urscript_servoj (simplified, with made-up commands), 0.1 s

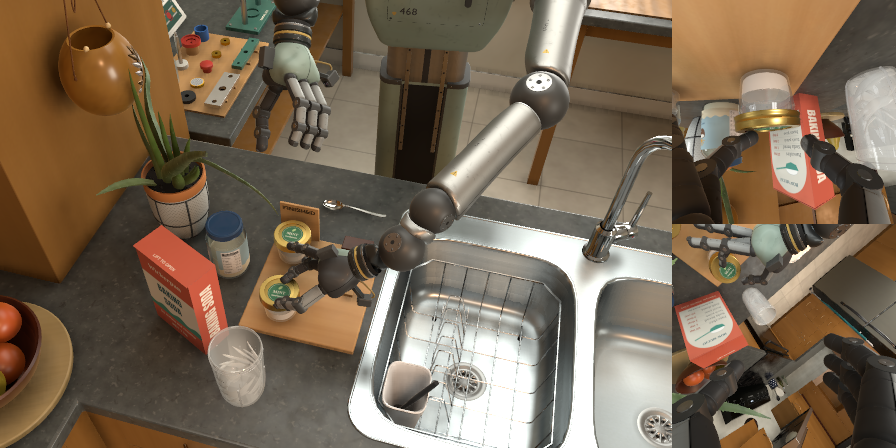R joints 136 51 -110 124 -70 -16 111, 609 -229 375, 77 2 -64, 40 76 50, 84, tips 0 -52 145, 23 50 147, 0 50 147, -23 50 147. L joints 80 -3 -103 41 -21 33 -32, 692 -226 92, 9 -84 -53, 99 0 17, 44, tips 0 27 144, 23 -103 129, 0 -35 147, -23 -99 132. Torso joints 806. Base. Camera 1390 -51 1062, -67 -8 -74, -13 99 0
right: servoj([2.3683, 0.8920, -1.9247, 2.1637, -1.2301, -0.2725, 1.9313])
right: rq_move(84)
right: set_thumb([0.000, -0.052, 0.145])
right: set_index([0.023, 0.050, 0.147])
right: set_middle([0.000, 0.050, 0.147])
right: set_ring([-0.023, 0.050, 0.147])
left: servoj([1.3876, -0.0592, -1.8042, 0.7150, -0.3594, 0.5703, -0.5521])
left: rq_move(165)
left: set_thumb([0.000, 0.027, 0.144])
left: set_index([0.023, -0.103, 0.129])
left: set_middle([0.000, -0.035, 0.147])
left: set_ring([-0.023, -0.099, 0.132])
set_torso([0.806])
set_base([0.000, 0.000, 0.0000])

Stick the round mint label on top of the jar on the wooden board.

right: rq_move(83)
right: set_middle([0.000, 0.051, 0.147])
left: servoj([1.3939, -0.0543, -1.8000, 0.7266, -0.3633, 0.5655, -0.5495])
left: rq_move(175)
left: set_thumb([0.000, 0.025, 0.145])
left: set_index([0.023, -0.102, 0.129])
left: set_middle([0.000, -0.030, 0.148])
left: set_ring([-0.023, -0.102, 0.129])
set_base([0.000, 0.000, -0.0002])
